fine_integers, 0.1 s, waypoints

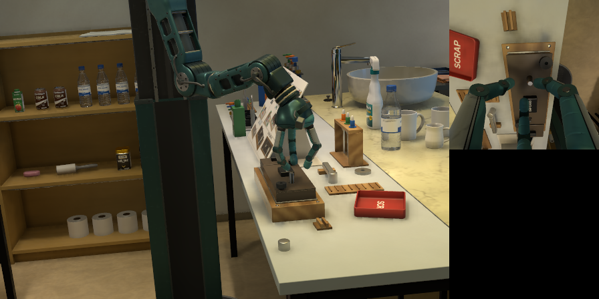R 399 309 946, 0 0 -100, -53 -85 0, 40, tips 0 -28 154, 24 14 154, -24 14 154. Base. Camera 1803 53 1373, -96 6 -26, 7 99 -7
39939,30941,94559,-30186,8599,17,3951,0,-2829,15399,2414,1394,15375,-2424,1400,15412,0,0,0

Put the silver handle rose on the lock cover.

39946,30929,94567,-30260,8617,72,12117,0,-7329,15599,6614,3794,15475,-6624,3800,15512,-3,1,4
